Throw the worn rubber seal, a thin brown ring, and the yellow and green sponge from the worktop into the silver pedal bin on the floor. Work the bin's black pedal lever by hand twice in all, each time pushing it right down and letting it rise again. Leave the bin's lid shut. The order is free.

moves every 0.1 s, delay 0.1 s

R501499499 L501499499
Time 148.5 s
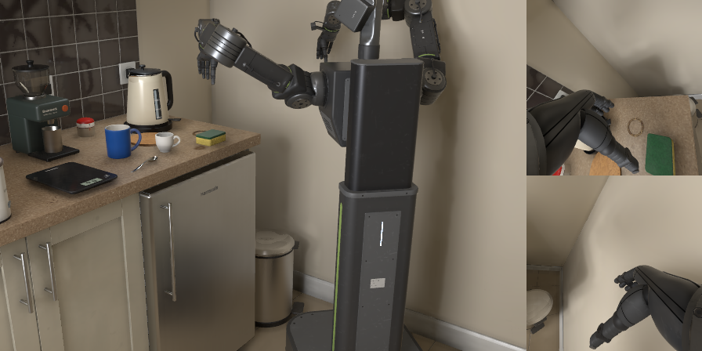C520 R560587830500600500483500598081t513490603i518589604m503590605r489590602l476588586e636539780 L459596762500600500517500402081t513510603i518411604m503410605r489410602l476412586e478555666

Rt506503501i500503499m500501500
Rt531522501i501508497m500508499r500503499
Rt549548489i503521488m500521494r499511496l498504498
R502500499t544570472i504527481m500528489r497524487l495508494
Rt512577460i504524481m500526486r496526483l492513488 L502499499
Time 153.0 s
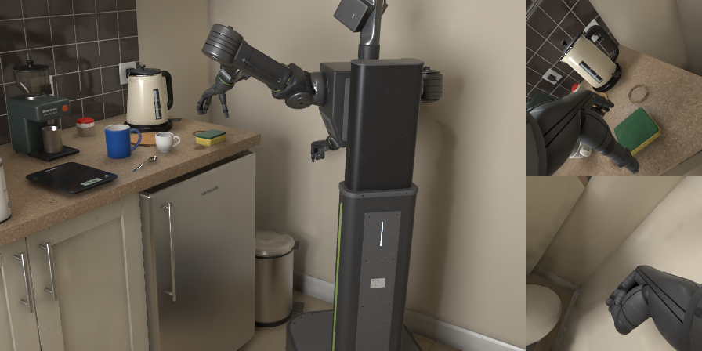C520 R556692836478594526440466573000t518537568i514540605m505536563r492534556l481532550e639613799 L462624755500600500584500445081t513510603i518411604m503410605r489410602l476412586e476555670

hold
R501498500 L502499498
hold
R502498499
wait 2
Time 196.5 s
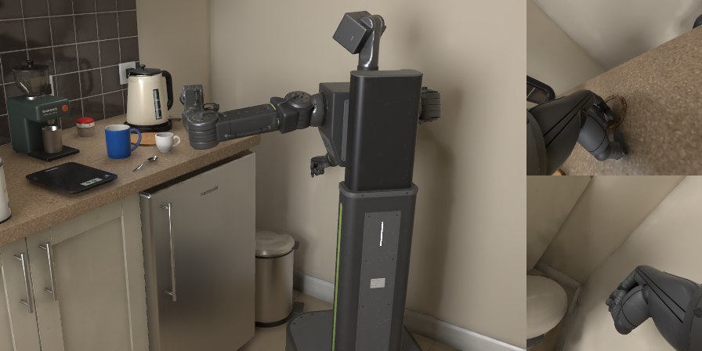C520 R556709837478594527440466572000t518537567i515540605m505536563r492534556l481532550e642635797 L447651775500600500502500400012t514478591i514444592m505463562r492466555l482467550e460618680

Lt500498500i500505500
hold
Lt500498500i500505500
Lt500498500i501505500
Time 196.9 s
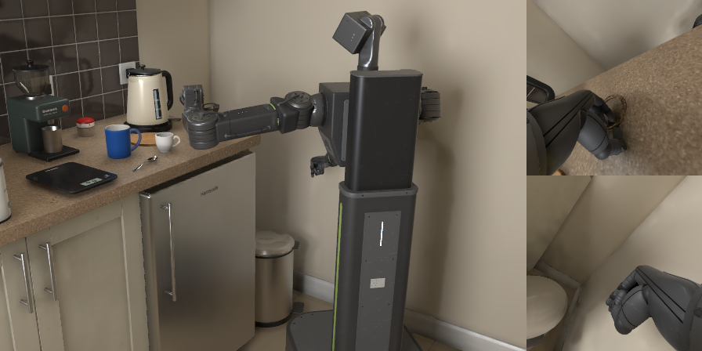C520 R556709837478594527440466572000t518537567i515540605m505536563r492534556l481532550e642635797 L447651775500600500502500400005t515474590i515449591m505463562r492466555l482467550e460618680

Lt500497500
Lt500497500i501504500
Lt500496500i500504500
Lt500501500i500501500
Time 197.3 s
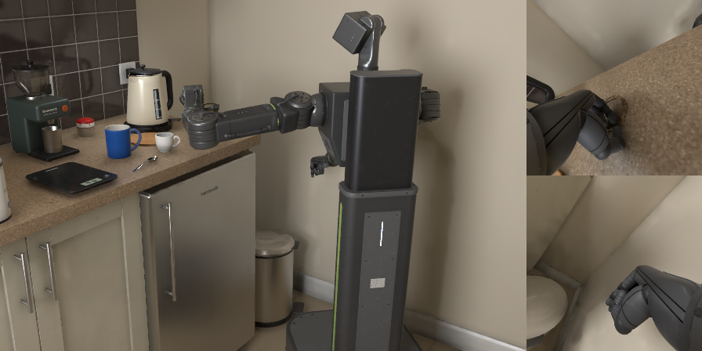C520 R556709837478594527440466572000t518537567i515540605m505536563r492534556l481532550e642635797 L447651775500600500502500400000t515471590i516454591m505463562r492466555l482467550e460618680

L501500499t500498499i500502499m500500499r500500499l500500499
Lt501497498i501503498m500500497r500500497l500500498
hold
L501500499t500495498i500504498m500500497l500500498
Li500504498m500500497r500500498l501500498
Lr500500498
L501501499m500500497r500500498l500500498
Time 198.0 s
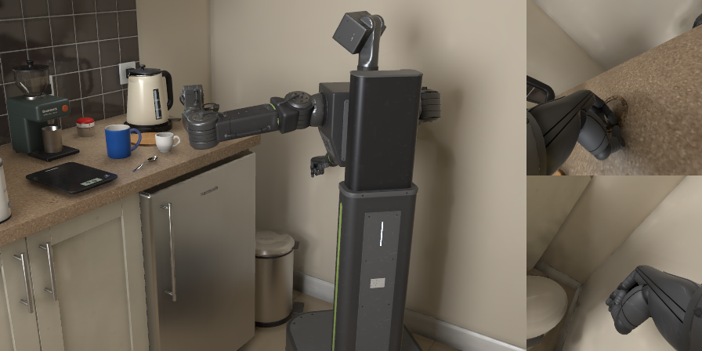C520 R556709837478594527440466572000t518537567i515540605m505536563r492534556l481532550e642635797 L447651775500600500502500400000t514471590i516455591m505463558r492466552l482467547e460618680

hold
Lm500500498r500499498l500500498
L501500499
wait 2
L501496499m500499499r500499499l500499500
L501493499
L501488499
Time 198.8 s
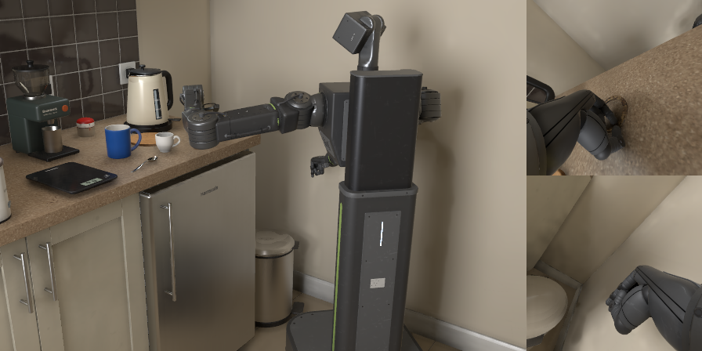C520 R556709837478594527440466572000t518537567i515540605m505536563r492534556l481532550e642635797 L447651775500600500502500400000t514471590i516455591m505463555r492465549l482467544e460618680

L501485500
L502481500
L502476500
L507469501500499500500
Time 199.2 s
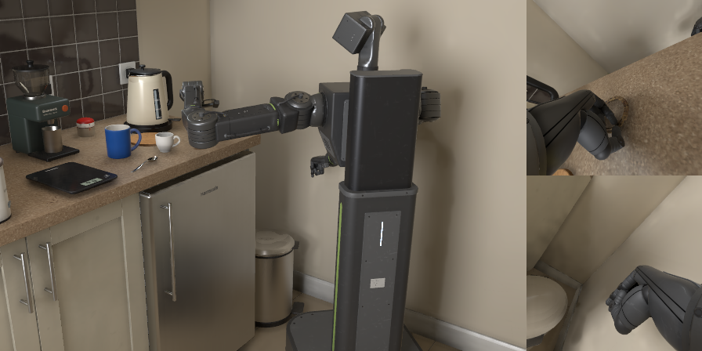C520 R556709837478594527440466572000t518537567i515540605m505536563r492534556l481532550e642635797 L447647775500600500502500400000t514471590i516454592m505462554r492465549l482466544e460618680

L515463504501497501500
L530464510502493501500
L544469516503490502500
L555478520504487502500
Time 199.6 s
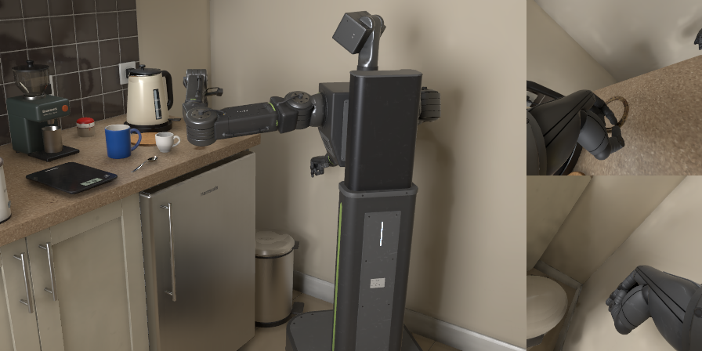C520 R556709837478594527440466572000t518537567i515540605m505536563r492534556l481532550e642635797 L451636777499600501505501400000t514471590i516454592m505462554r492465549l482466544e459616683

L560485522505486502500
L563490523505485502500
L561492522505486502500
L549493517504488501500
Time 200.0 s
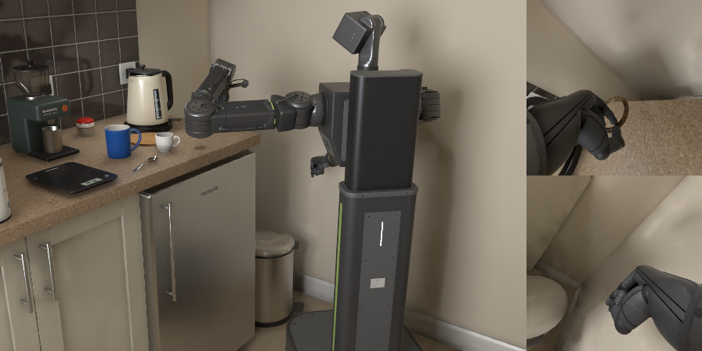C520 R556709837478594527440466572000t518537567i515540605m505536563r492534556l481532550e642635797 L469630784496600505521506402000t514471590i516454592m505462554r492465549l482466544e456611690

L535495512503492501500
L524497507502494500500
L521498506502496500500
Re500500500 L520498506502497500500e500483517
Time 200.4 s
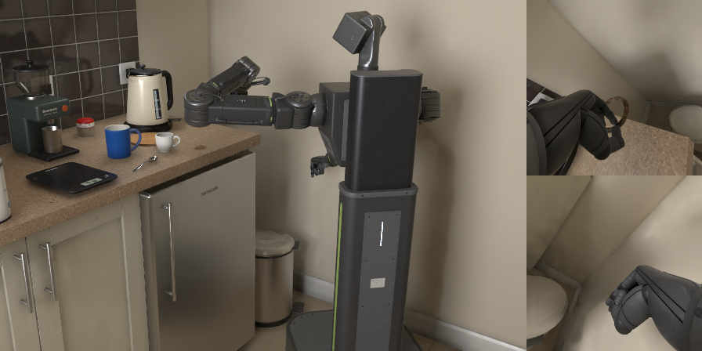C520 R556709837478594527440466572000t518537567i515540605m505536563r492534556l481532550e642635797 L483629790493599508532510406000t514471590i516454592m505462554r492465549l482466544e455606701

L518497506502497500500e503477515
L518496506502496501500
L527495509502493501500e507459525
L542494514503489502500e516441544
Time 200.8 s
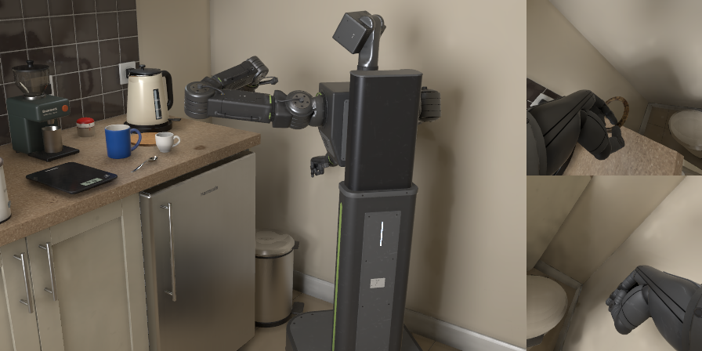C520 R556709837478594527440466572000t518537567i515540605m505536563r492534556l481532550e642635797 L489628792493599510535512407000t514471590i516454592m505462554r492465549l482466544e455600706

L554493520504486502500e531421558
L561492522504485503500e548413565
L563492523505485502500e565414564
L564492523505485502500e581421559
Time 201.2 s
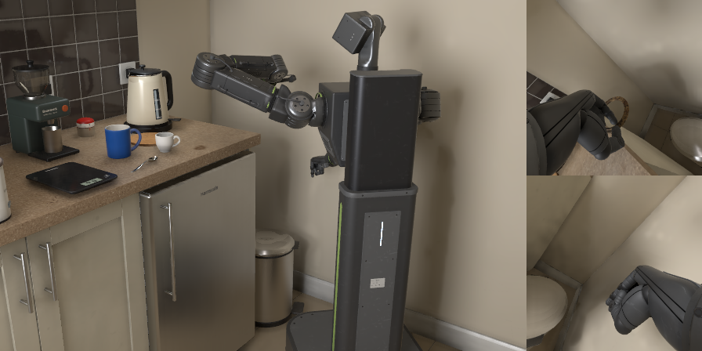C520 R556709837478594527440466572000t518537567i515540605m505536563r492534556l481532550e642635797 L504626798489599512548516414000t514471590i516454592m505462554r492465549l482466544e463577723

L564492523505485502500e593430551
L563492523505485502500e602442542
L564492523505485502500t501496499i501505497l500499499e607455532
L563492523506485502500e601473528
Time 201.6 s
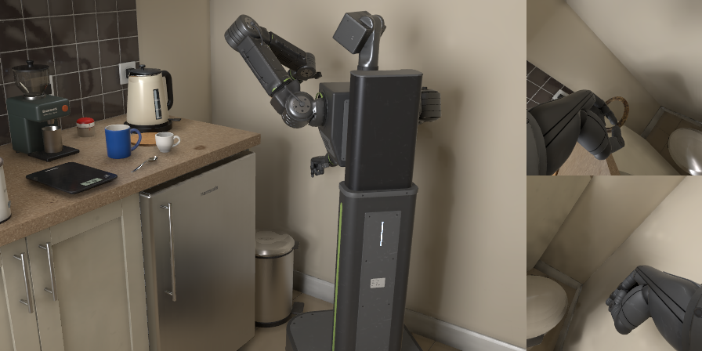C520 R556709837478594527440466572000t518537567i515540605m505536563r492534556l481532550e642635797 L525624807483598514562521424000t514471590i516454592m505462554r492465549l482466544e492552741

L561493522505486503500e588489526
L557494520505487502500e575500523
L550495517504489502500e561507519
L542495514504491501500e552508513
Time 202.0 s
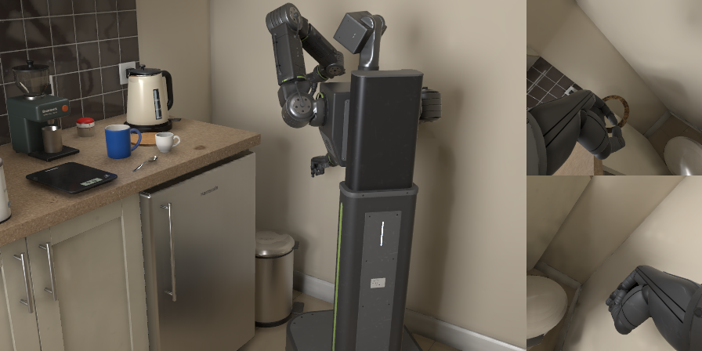C520 R557709837478594527440465572000t518537567i515540605m505536563r492534556l481532550e642635797 L545621815478596516573528438000t515471591i516455591m505462554r492465548l482465544e523546750

L529497509e537506508
L515498504502497500500e521504504
hold
hold
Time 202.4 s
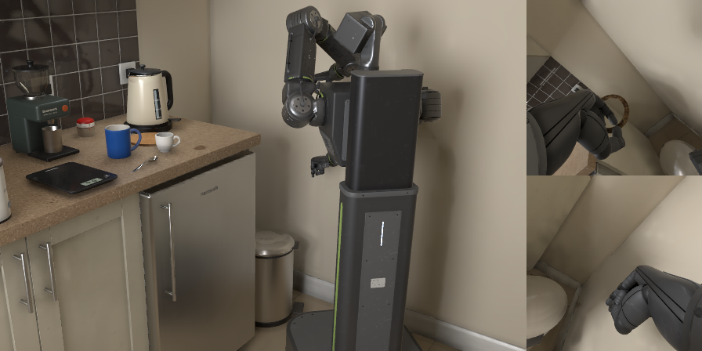C520 R557709837478594527440465572000t518537567i515540605m505536563r492534556l481532550e642635797 L556620819475595517578530445000t515471591i516455591m505462554r492465548l482465544e537547753

hold
hold
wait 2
L498500498
hold
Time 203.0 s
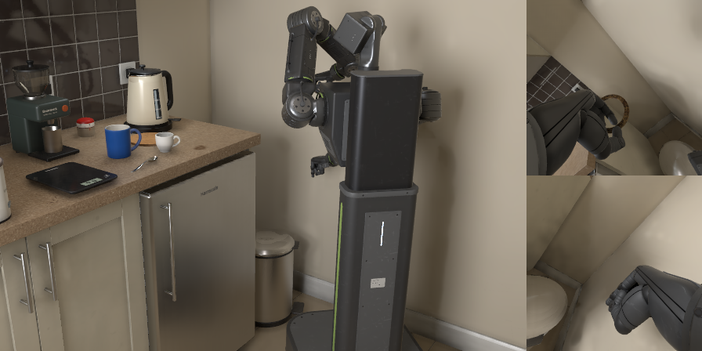C520 R557709837478594527440465572000t518537567i515540605m505536563r492534556l481532550e642635797 L556620819475595518578530445000t515471591i516455591m505462554r492465548l482465544e537548753

hold
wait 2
R500501499 L500501499
R500505499e499506500 L499505499e500507502
R500511499e499512500 L499511499e500513501
